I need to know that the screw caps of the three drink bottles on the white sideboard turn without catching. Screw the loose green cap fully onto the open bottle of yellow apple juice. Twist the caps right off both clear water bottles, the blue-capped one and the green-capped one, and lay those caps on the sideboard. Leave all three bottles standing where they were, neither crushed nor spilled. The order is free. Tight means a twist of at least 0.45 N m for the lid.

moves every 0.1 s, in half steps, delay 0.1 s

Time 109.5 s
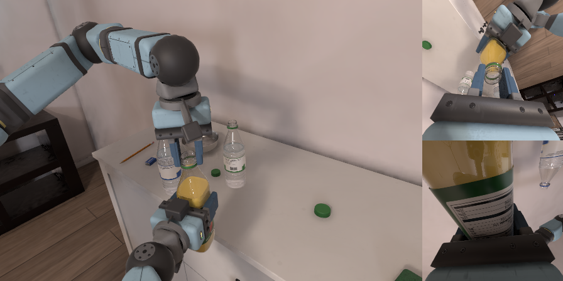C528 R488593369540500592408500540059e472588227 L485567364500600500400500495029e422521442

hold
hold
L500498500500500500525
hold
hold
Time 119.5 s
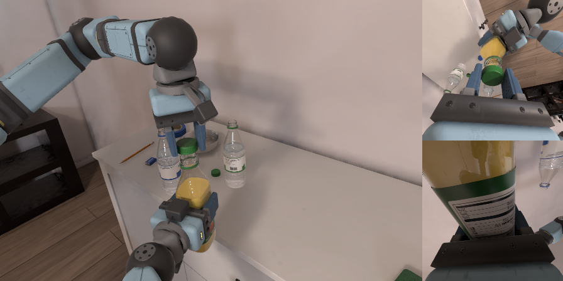C528 R488593369540500592408500540060e472588227 L485561364500600500404500472039e422519441

L499510497
L498510499
L500510500
L500510500e498496499
L498510499
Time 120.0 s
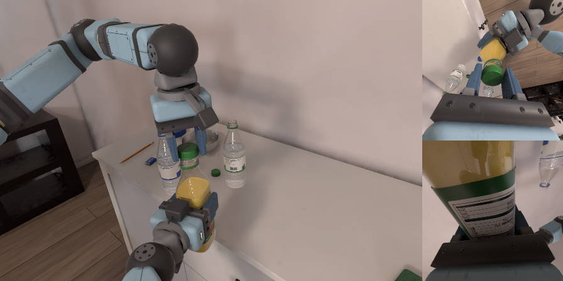C528 R488593369540500592408500540060e472588227 L485564364500600500404500472039e422520441

L498510499
R500500500 L498500499
L500496500
R498500499
hold
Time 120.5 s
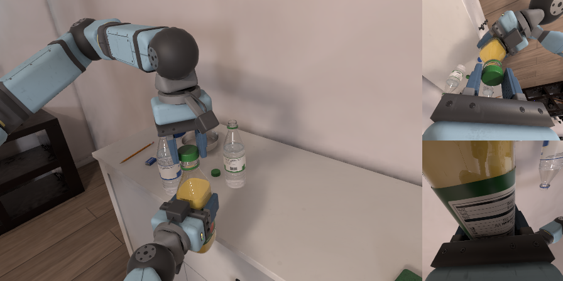C528 R488594369540500592408500540060e471589227 L485565364500600500404500472039e422519441

hold
hold
hold
L498498499
L497498501
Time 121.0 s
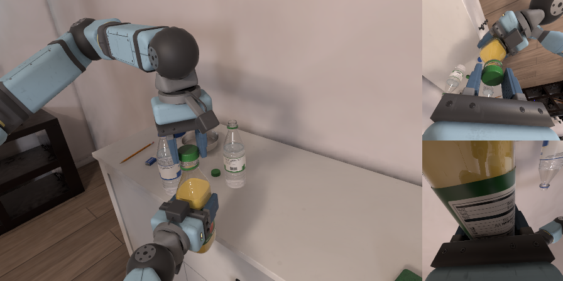C528 R488594369540500592408500540060e471589227 L485565364500600500404500472039e422519441

L497502501
L497506501
L498508499
L500508500
L500508500
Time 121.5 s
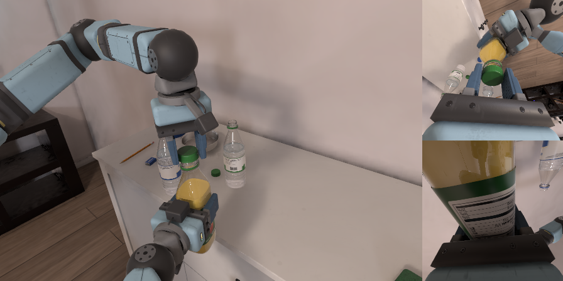C528 R488594369540500592408500540060e471588227 L485566364500600500404500472039e422520442

L498508499
L498506499
hold
hold
hold
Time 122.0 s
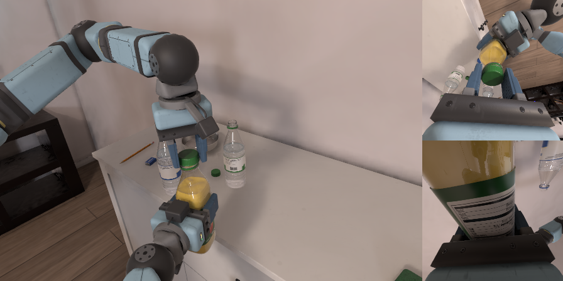C528 R487594369540500592408500540060e471589227 L485567364500600499404500472039e422520442

L497502501502544501492
L497504501500590500500e503512503
L499504502500606500500
L499502502502608501500
L499504502502608501500e506516502
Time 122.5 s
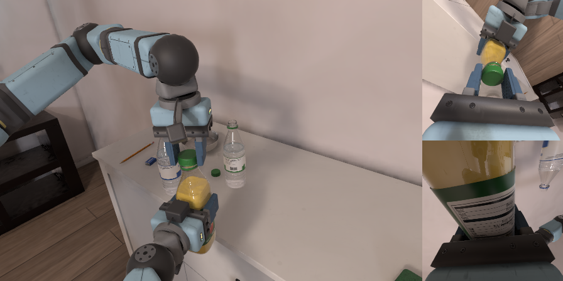C528 R488594369540501592408500540060e471588227 L485567364500600499403500525039e423523442

L497504501500608500500
L497502501503608499500e506514500
L500502500503608499500
L500504500502608501500e506512500
L500504500502608501500
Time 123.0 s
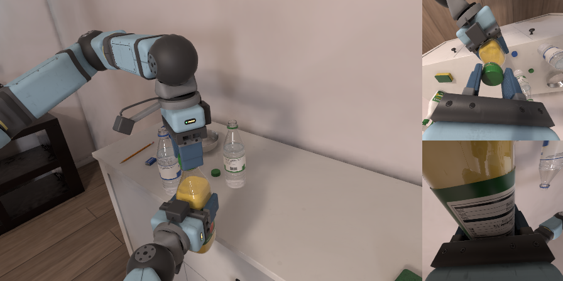C528 R488594369540500592408500540060e471589227 L485567364500600499471501596039e424527443

L497504501502608501500e504512501
L499504502502608501500
L500504500502608501500
L500504500503608499500e504510501
L498504499501608498500
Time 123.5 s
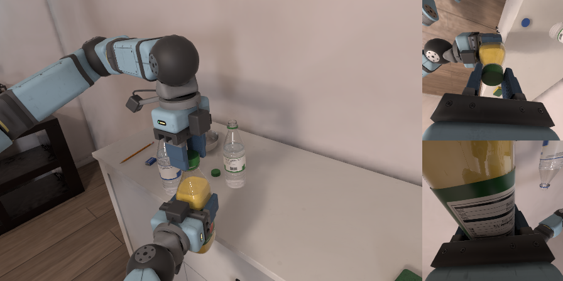C528 R488594369540500592408500540060e471589227 L485567364500600499567501574039e425531444

L498504499502608501500
L500504500502608501500e504510501
L500506500500608500500
L498504499501608498500e502508501
L498504499501604498500
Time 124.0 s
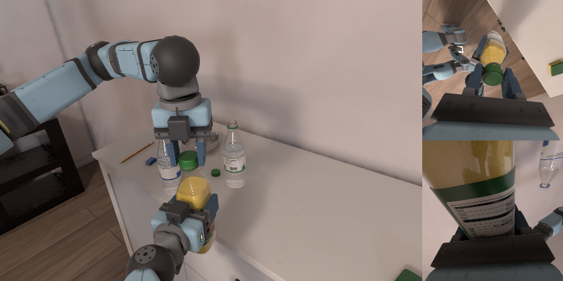C528 R488594369540500592408500540060e471590227 L485568364500600499598500481039e426534444

L498504499502584501500
L500504500502564501500
L500504500501556498500
L497504501501554498500e500504500
L497504501502556501500
